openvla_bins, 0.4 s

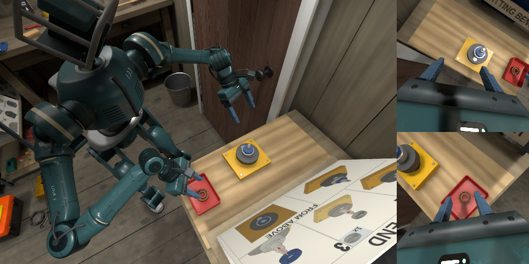R -3 188 714, 62 51 60, -12 81 -57, 52. L 169 -73 773, 47 77 43, -69 62 -37, 85. Base. Camera 792, -8 -58 -81

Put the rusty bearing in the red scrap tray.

95 106 103 128 128 128 197 128 128 128 128 128 128 197 128 128 128
